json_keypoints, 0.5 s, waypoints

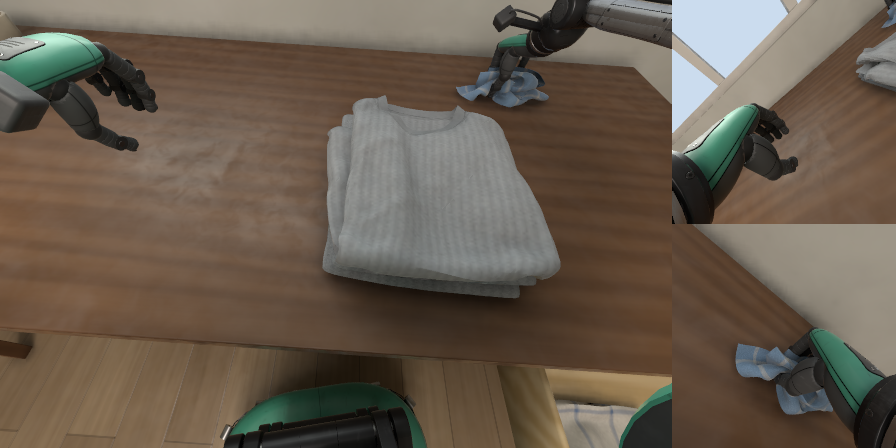R 748 -462 816, 3 -1 -100, 98 -19 3, 1, tips 16 35 124, 21 51 126, 4 50 126, -13 47 122, -27 49 109. L 511 186 941, 33 -10 -94, -89 30 -34, 39, tips 15 -20 124, 21 -74 125, 4 -74 125, -12 -75 122, -28 -76 109. Base. Head -8 42. Camera 191 -12 1166, 54 -10 -84, -13 -99 4
{"right": {"points": [743.7, -461.5, 935.7, 737.4, -460.3, 815.4, 757.7, -464.2, 816.1], "thumb": [15.8, 34.9, 124.2], "index": [20.6, 50.9, 125.8], "middle": [4.0, 50.2, 125.6], "ring": [-13.0, 47.4, 122.0], "little": [-27.3, 48.9, 109.4]}, "left": {"points": [471.8, 197.9, 1053.8, 484.9, 194.7, 931.0, 537.6, 177.1, 951.3], "thumb": [15.1, -20.0, 124.1], "index": [20.9, -74.4, 125.4], "middle": [4.1, -73.9, 125.1], "ring": [-12.4, -74.6, 121.8], "little": [-27.6, -76.3, 108.7]}, "base": [0.0, 0.0, 0.000], "head": [-0.140, 0.734]}

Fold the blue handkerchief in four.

{"right": {"points": [734.8, -460.9, 973.9, 732.4, -460.3, 853.5, 752.0, -464.1, 854.7], "thumb": [16.7, 52.6, 118.1], "index": [19.7, 39.0, 120.8], "middle": [4.3, 45.5, 123.0], "ring": [-12.9, 47.9, 121.8], "little": [-27.4, 49.7, 109.4]}, "left": {"points": [472.0, 197.8, 1053.8, 485.0, 194.7, 930.9, 537.9, 177.0, 951.3], "thumb": [15.2, -19.8, 124.1], "index": [20.9, -74.6, 125.6], "middle": [4.0, -73.9, 125.0], "little": [-28.0, -75.5, 109.2]}, "base": [-0.1, 0.0, 0.000]}
